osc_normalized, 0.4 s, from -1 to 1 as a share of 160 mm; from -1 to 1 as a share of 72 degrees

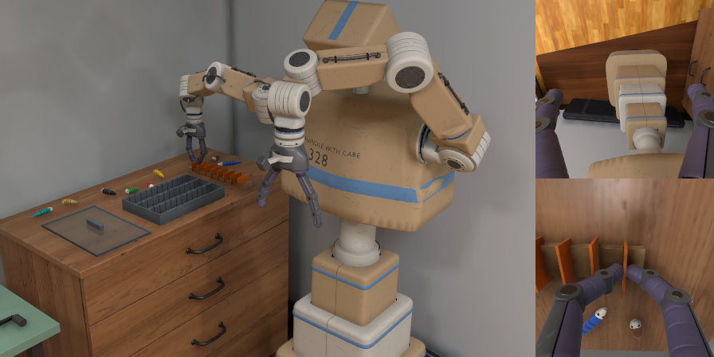R -140 -779 39, -1 0 -100, 1 -100 0, 0, tips 0 -8 147, 0 8 148. L 401 81 294, 0 0 -100, 0 -100 0, 126, tips 0 75 146, 0 -74 147. Base. Camera 1336 832 856, -70 -60 -38, -65 76 0

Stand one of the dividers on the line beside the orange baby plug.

[0.001, -0.002, 0.062, 0.000, 0.000, 0.000, 1.00, 0.000, 0.089, -0.053, 0.000, -0.122, -0.083, 0.000, 0.000, 0.000, 0.000, 0.000, 0.000, -1.00, 0.000, 0.000, 0.000, 0.000, 0.000, 0.000, 0.000, 0.000, 0.000]
